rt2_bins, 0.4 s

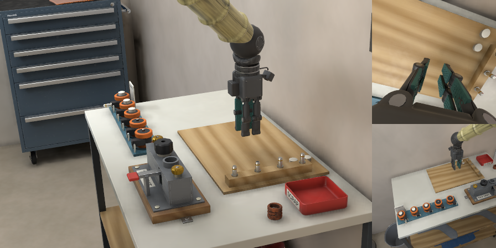R 897 -220 85, -1 0 -100, -4 -100 0, 32. Camera 311 -1546 686, 28 88 -38, 95 -32 -6

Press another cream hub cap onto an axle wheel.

0 170 70 126 128 128 128 182
